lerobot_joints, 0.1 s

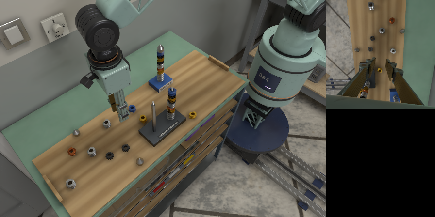R joints 14 43 80 0 59 -4, 893 -208 155, -2 1 -100, -16 -99 0, 42. Torso joints 86. Camera 1145 269 858, -42 -43 -80, -72 69 0
{"j1.pos": 13.6, "j2.pos": 42.9, "j3.pos": 79.7, "j4.pos": 0.2, "j5.pos": 58.6, "j6.pos": -4.3, "grip.pos": 24, "t1.pos": 85.6}

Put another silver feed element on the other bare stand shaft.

{"j1.pos": 15.7, "j2.pos": 46.1, "j3.pos": 78.4, "j4.pos": 0.1, "j5.pos": 55.7, "j6.pos": -1.9, "grip.pos": 24, "t1.pos": 85.6}
